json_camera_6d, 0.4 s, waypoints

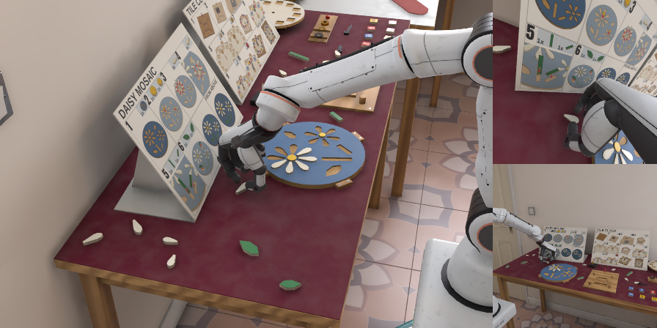R -4 50 1511, 11 85 52, -64 -35 69, 13, tips 24 42 155, 25 91 157, 9 62 105, -14 57 94, -30 55 85. Base. Camera 969, -3 -79 -61
{"arm": {"position": [-0.004, 0.050, 1.511], "rotation": [-0.763, 0.408, -0.502, -0.638, -0.345, 0.689], "gripper": 0.013, "thumb": [0.024, 0.042, 0.155], "index": [0.025, 0.091, 0.157], "middle": [0.009, 0.062, 0.105], "ring": [-0.014, 0.057, 0.094], "little": [-0.030, 0.055, 0.085]}, "base": [0.000, 0.000, 0.000]}

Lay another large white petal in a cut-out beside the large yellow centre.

{"arm": {"position": [-0.003, 0.056, 1.515], "rotation": [-0.762, 0.409, -0.502, -0.638, -0.345, 0.688], "gripper": 0.006, "thumb": [0.024, 0.046, 0.155], "index": [0.026, 0.083, 0.157], "middle": [0.009, 0.062, 0.105], "ring": [-0.014, 0.057, 0.093], "little": [-0.030, 0.055, 0.084]}, "base": [0.000, 0.000, 0.000]}
